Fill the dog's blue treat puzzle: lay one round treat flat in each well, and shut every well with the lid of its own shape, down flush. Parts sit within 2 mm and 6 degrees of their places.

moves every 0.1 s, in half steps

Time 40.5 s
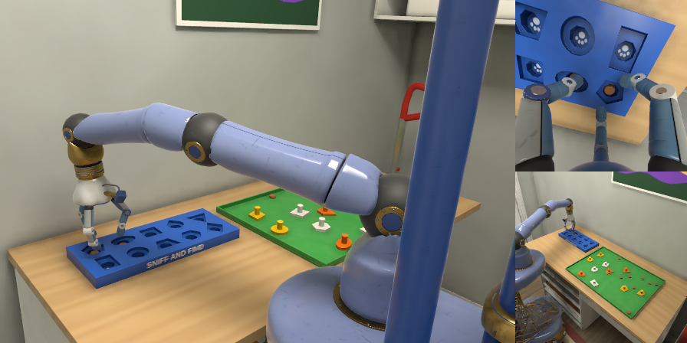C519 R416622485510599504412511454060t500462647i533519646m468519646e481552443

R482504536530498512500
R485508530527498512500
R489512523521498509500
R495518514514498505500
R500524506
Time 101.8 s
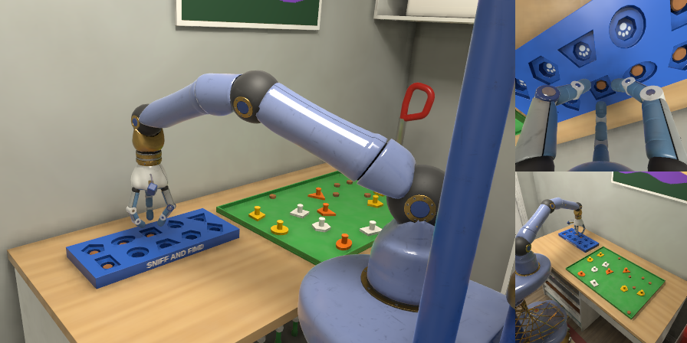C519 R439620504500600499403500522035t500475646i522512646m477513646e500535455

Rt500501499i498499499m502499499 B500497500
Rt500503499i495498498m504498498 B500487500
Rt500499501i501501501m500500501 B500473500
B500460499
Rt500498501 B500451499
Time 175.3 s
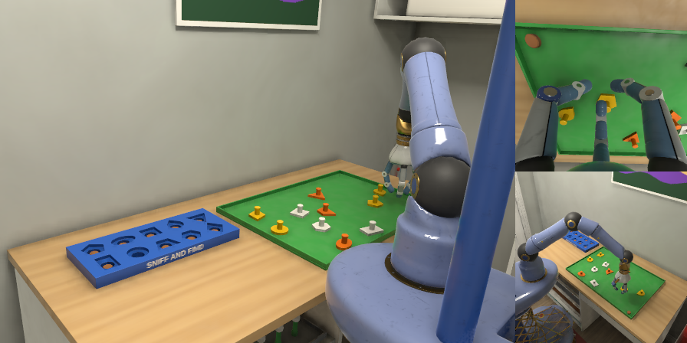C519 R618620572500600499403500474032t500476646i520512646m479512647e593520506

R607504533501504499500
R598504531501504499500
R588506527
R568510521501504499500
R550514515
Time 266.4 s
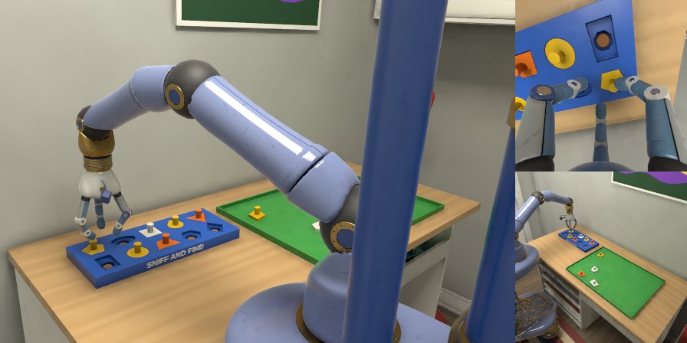C519 R419618484500600500400500505044t500470646i526515646m474515646e478529435

R598490517500498500500
R608496518
R612498519499498499500
R612498519499496499500
R612500519
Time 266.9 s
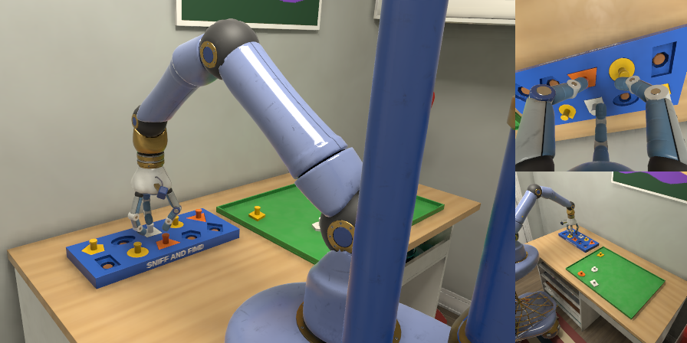C519 R447617489499600500400499503045t500470646i526515646m474515646e492513436

R612500519500498497500
R613500518500498497500
R611500518499498499500
R612500519
R612500519499498499500
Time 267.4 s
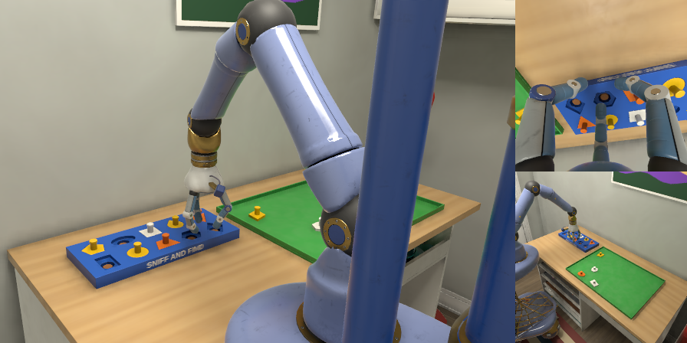C519 R476617494500600500400500502045t500470646i526515646m474515646e506505438

R612502519e531486502
R611502518500498500500
R611500518500496500500
R613500518
R612502519499498499500
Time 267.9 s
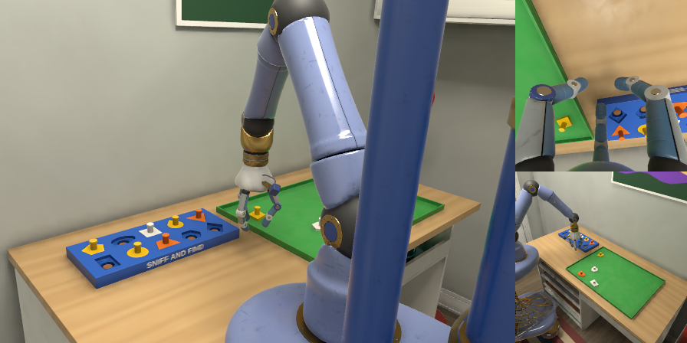C519 R505617499499600500400499499045t500470646i526515646m474515646e519500440

R612502519
R613502518500498497500
R612502519
R612502519500498500500
R612502519500498500500
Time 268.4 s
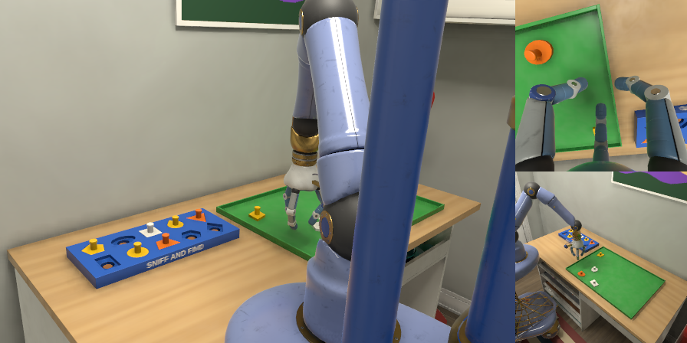C519 R534617504499600500400499497045t500470646i526515646m474515646e531500444

R613504518
R611506518499498499500
R601510516
R587514514501498499500e520512517
R565522510501498499500
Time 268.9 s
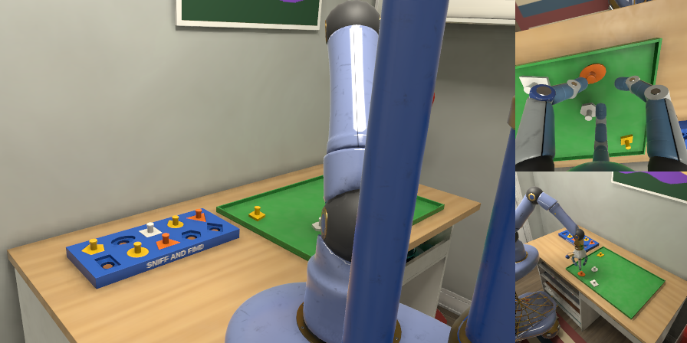C519 R558618508500600500400500495045t500470646i526515646m474515646e543504450

R545530508
R524528504
R510522501
R503512500
hold
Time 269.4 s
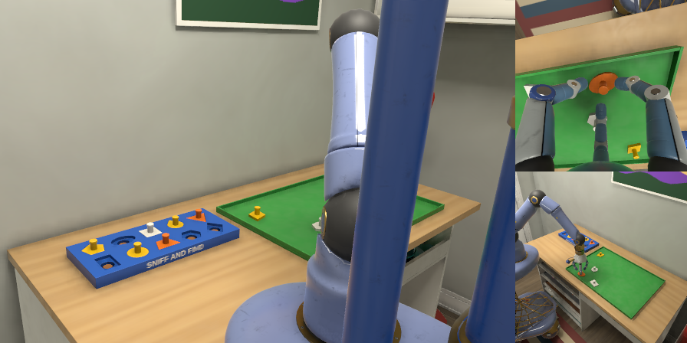C519 R564624509500600500400500495045t500470646i526515646m474515646e546507454

hold
R497510503t500502500i498499500m501499500
R492520506t500507500i494496500m506497500
R492526506500500503500t500511500i490494500m509495500
R497526503t500511500i490494500m510495500
R501522501t500511500i490494500m510495500
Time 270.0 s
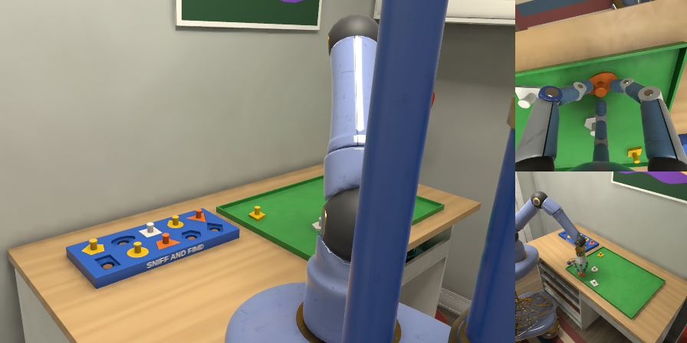C519 R562628509499600500400499495026t500480646i518510646m481511646e546509456

R501516501t500505500i496498500m505497500
Rt500503499i495497498m505497498
R503504500t500501500i498499500m501499500
Rt500503500i497498500m503498500
Rt500501499i498499499m502499499
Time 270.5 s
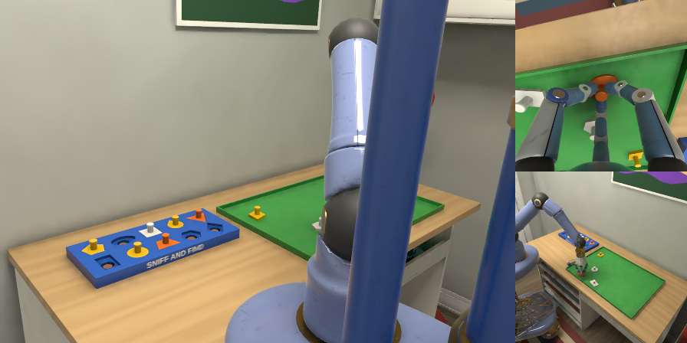C519 R562630510499600500400499495014t500486646i513507647m487508646e546510457

Rt500504498i494497497m506497497
Rt500507496i490494494m510495494
Ri491495495m509495495
hold
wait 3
R504502499
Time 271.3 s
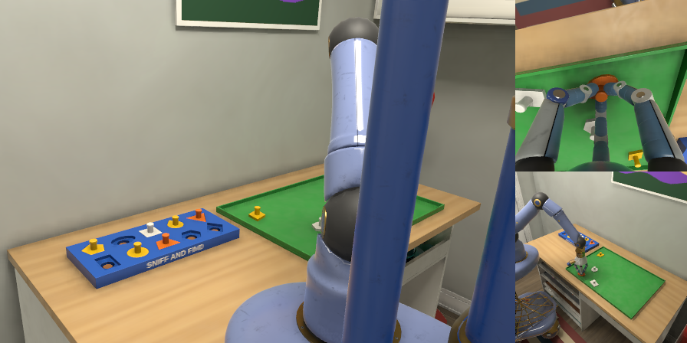C519 R562630510499600500400499495011t500487645i511506646m488507645e546510457

hold
hold
hold
R501492501501500499500
R501478501
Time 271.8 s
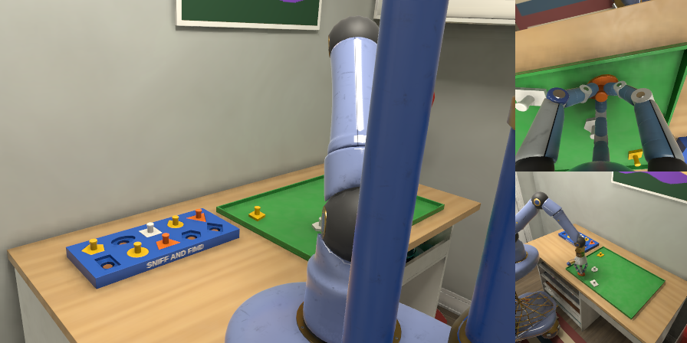C519 R562629509500600501400500495011t500487645i511506646m488507645e546510457

R494460500
R484448499
R459446497499502499500
R433452494499504499500
R411470492499506501500
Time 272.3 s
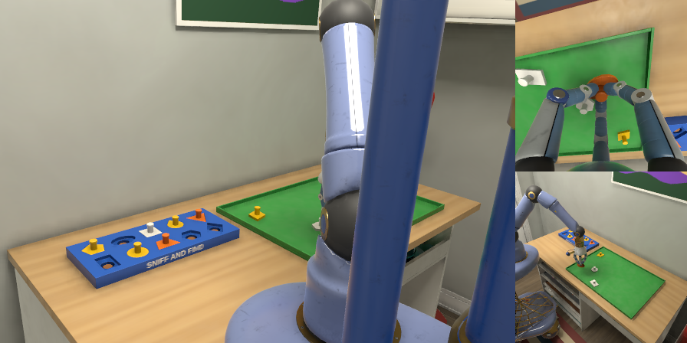C519 R551615508501600501400501497011t500487645i511506646m488507645e540503449

R399486489499506501500
R397496489500506500500
R392500488500506500500
R394502489500506503500
R394504489500506503500
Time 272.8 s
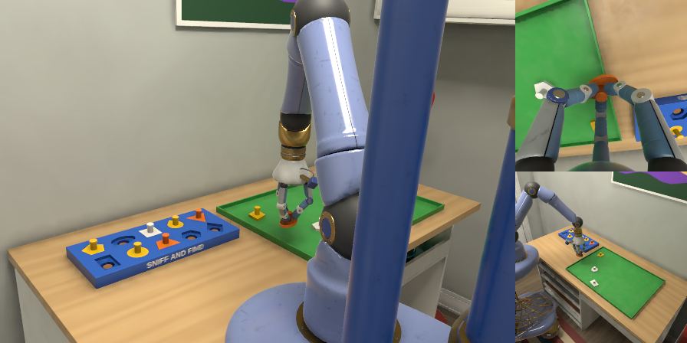C519 R525614506501600500400501502011t500487645i511506646m488507645e528500444

R394502489499506501500
R392502488499506501500
R391502489501506501500e436512486
R392502488501506501500
R395502488499506501500
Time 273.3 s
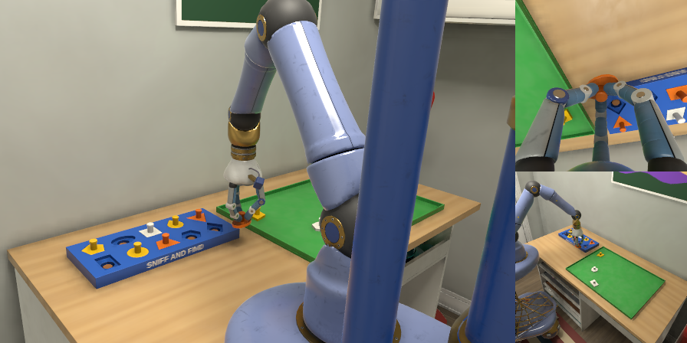C519 R493614502501600500400501509011t500487645i511506646m488507645e515503441

R394502489500508503500
R392504488501506501500
R392502488501506501500
R397502489500506500500
R394502489500506503500
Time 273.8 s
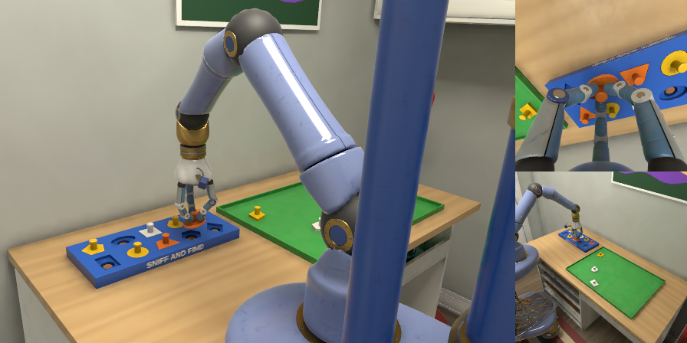C519 R464615499501600500401501515011t500487645i511506646m488507645e501509440

R392502488500506503500
R395502488501506501500
R395504488501506501500
R398508488500506503500
R408516489500506503500
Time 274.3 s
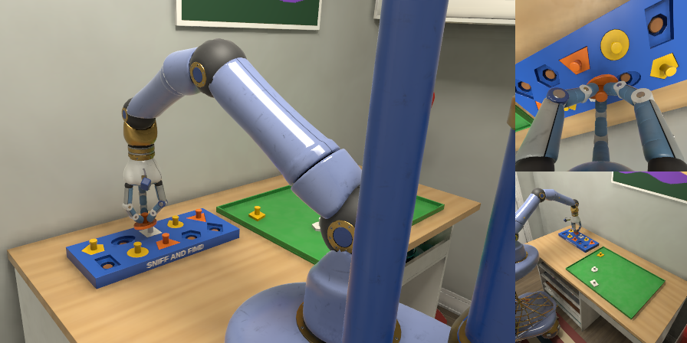C519 R438615497501600500402501520011t500487645i511506646m488507645e487521440

R422524492501506501500
R446532493
R470536496500502503500
R489530497
R499522499
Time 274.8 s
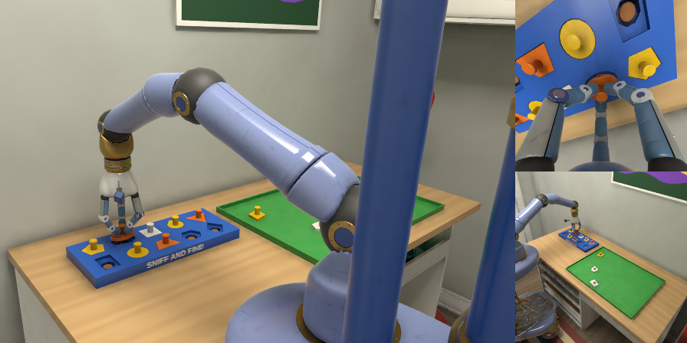C519 R424623495501600500403501523011t500487645i511506646m488507645e480533441

hold
R504504501
hold
hold
R504500499
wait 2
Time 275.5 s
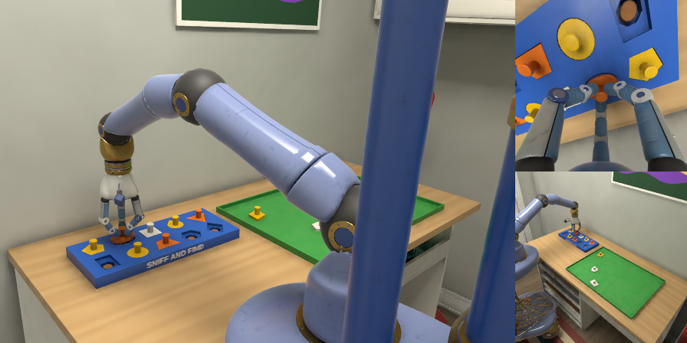C519 R424624495500600500403500523011t500487645i511506646m488507645e480533442

R504500499501502501500
R504500499501504501500
R506502497500504500500
R504504499500504500500
R504506499
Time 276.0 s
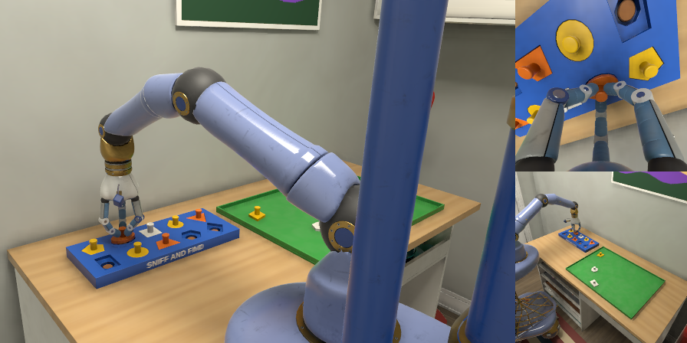C519 R424624495500600500403500526011t500487645i511506646m488507645e480533441

R504506499
R504510499
R504510499
R503510500
R503508500
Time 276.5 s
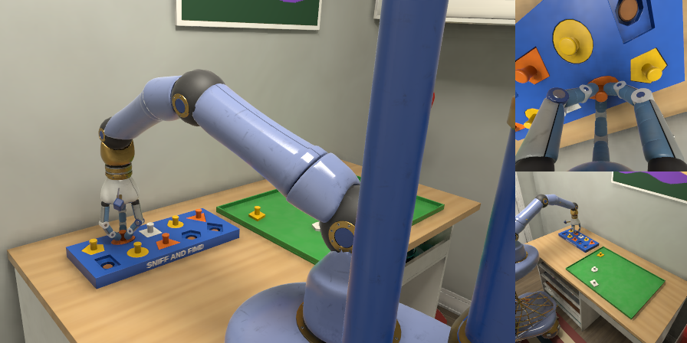C519 R424627495500600501403500526011t500487645i511506646m488507645e479534441

hold
R504502499
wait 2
Rt500503499i496498498m504497498
R504500499t500499500i500499500m501500500
R504498499497500500500i501500500m499501500
Rt500498500i501501500m499501500
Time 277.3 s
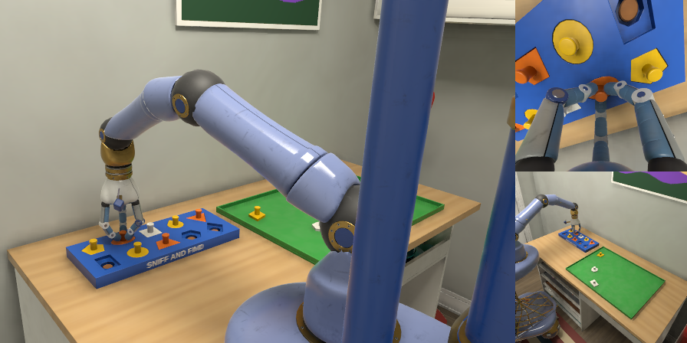C519 R424627495500600500403500526013t500486646i512507646m487507646e480534442

R503496500500500500500t500498500i502501500m498501500
R503490500t500497500i502501500m498501500
R503482500t500491500i508505500m492505500
R507476501t500486501i512507501m488507501
R516470507i511507501
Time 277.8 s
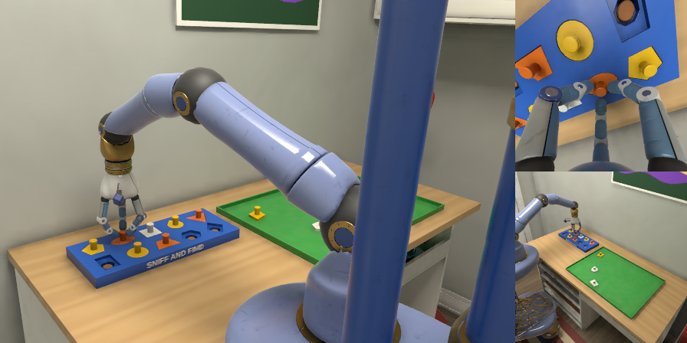C519 R424623495500600500403500526030t500476646i519511646m480511646e480532441

R527468515
R549472530
R570482543t500499500i502501500m499501500
R586492552e522490518
R594498558
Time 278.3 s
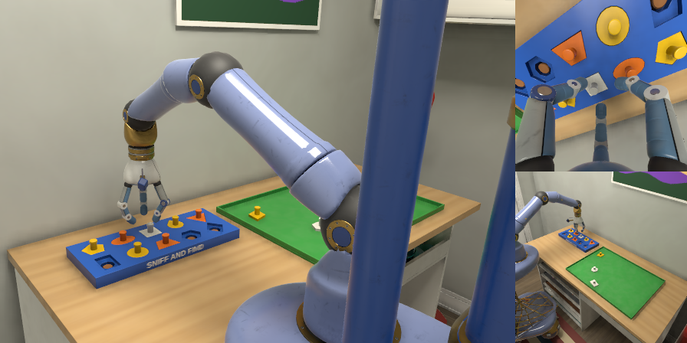C519 R438617504500600500403500526046t500469647i527516647m474515647e487526444

R596500562
R596500562
R597500560
R597500560
R597502560
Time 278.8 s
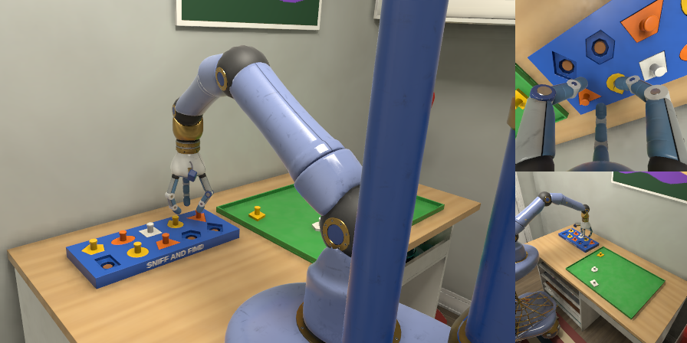C519 R463617520500600500403500526046t500469647i527516647m473515647e498524453

R597502560
R596502562
R596502562
R597504560
R596504559
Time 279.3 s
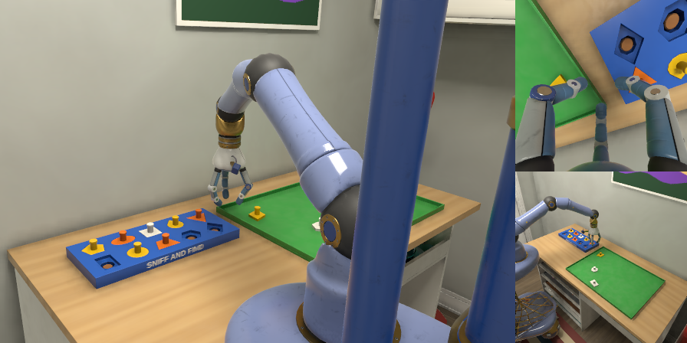C519 R488617536500600500403500526046t500469647i527516647m473515647e510528463

R587510556
R576514548
R556522534
R539528523
R519528512
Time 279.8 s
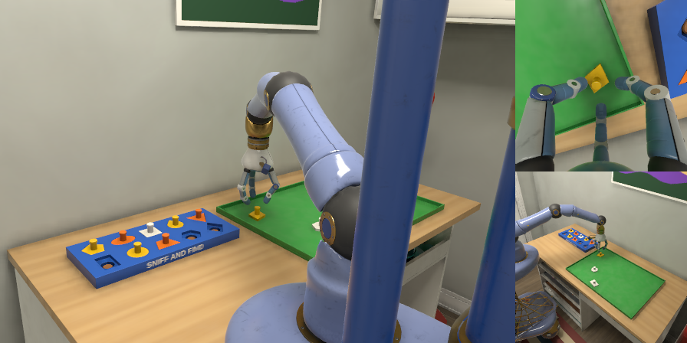C519 R505621547500600500403500526046t500469647i527516647m473515647e519537471

R509522505
R503512500
R501504499
hold
hold
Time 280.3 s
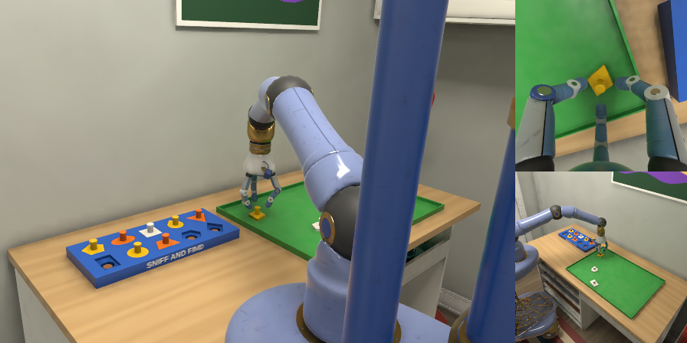C519 R506624548500600500403500526046t500469647i527516647m473515647e520538472

R503512503t500503500i497498500m503498500
R503522506499500499500t500509500i492495500m508496500
R501526504t500512500i489494500m511494500
R501524501t500512500i489494500m511494500
R503518500t500511500i489494500m510494500
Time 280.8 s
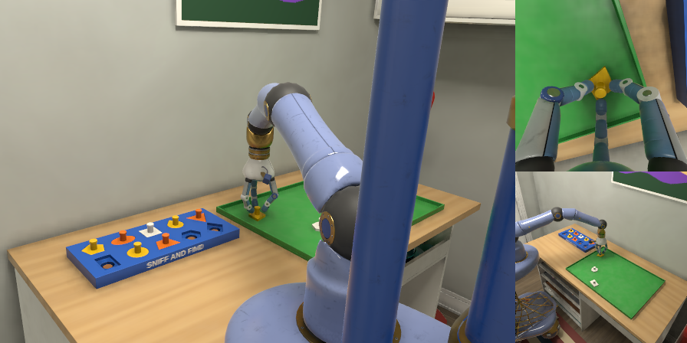C519 R506628549501600499403501526027t500479647i519511647m481511647e519542473

R503514500t500504499i495497498m505497498
Rt500502500i498499500m502499500
R503504500t500502499i497498499m502498499
Rt500505498i493496497m507496497
Rt500508496i489494494m511494494
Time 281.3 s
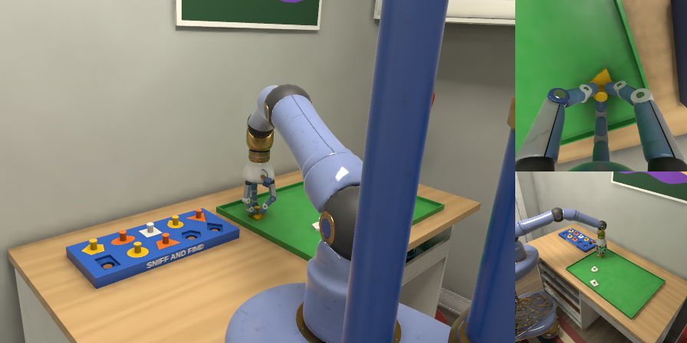C519 R506630549501600499403501526012t500486646i512507647m488507647e519543473

Rt500509496i488493494m512493494
Ri489494494m511494494
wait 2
R501492501501500501500
R501478499
R497460494501496501500
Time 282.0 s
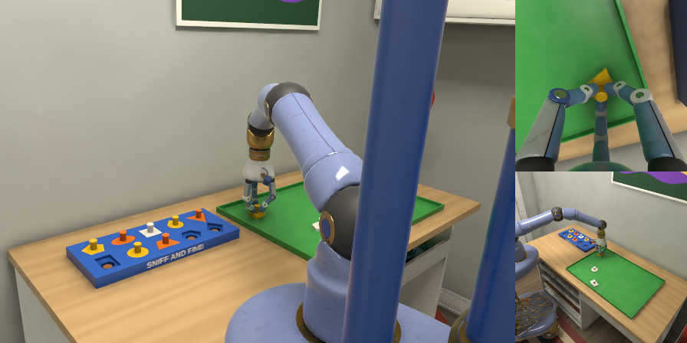C519 R506629549500600500403500526010t500487646i511506646m488507646e519541473

R491448489500492500500
R477448475500482500500e474454472
R465454461499474501500e468448464
R455466451497468500500
R454480447499466499500
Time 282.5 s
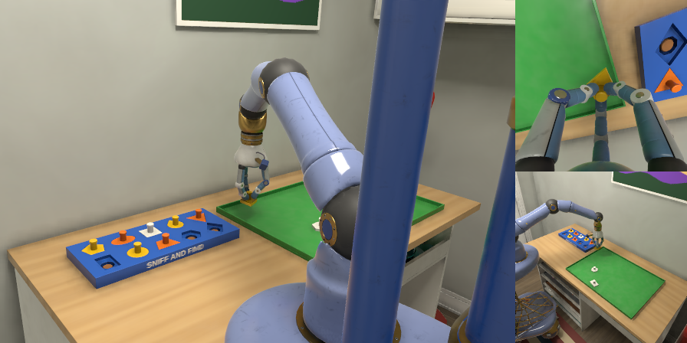C519 R498615541499600500400499508010t500487646i511506646m488507646e516528466

R451492447500464500500
R451498447500464500500
R452504449499464499500
R451508447497466500500
R455514451499468501500
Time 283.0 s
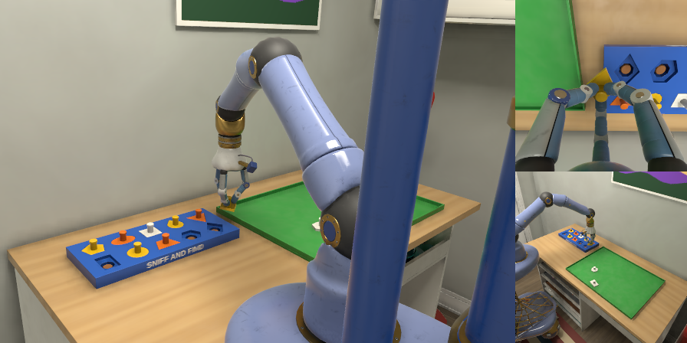C519 R486615528500600501402500478010t500487646i511506646m488507646e511519458

R461520457499472501500
R473530468500480500500
R483534481500486500500
R494530489
R499522496
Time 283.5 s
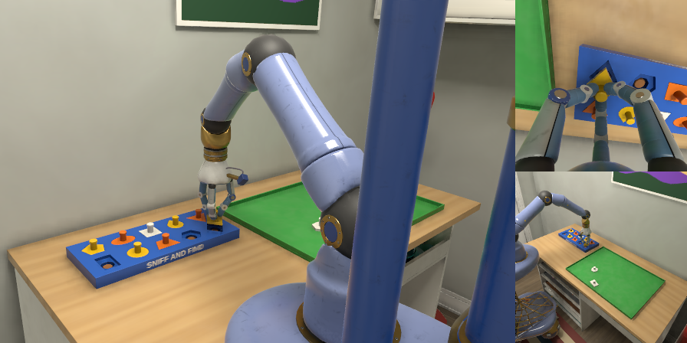C519 R478622520500600500409500459010t500487646i511506646m488507646e508519456

R501512499
hold
hold
hold
hold
R506504497
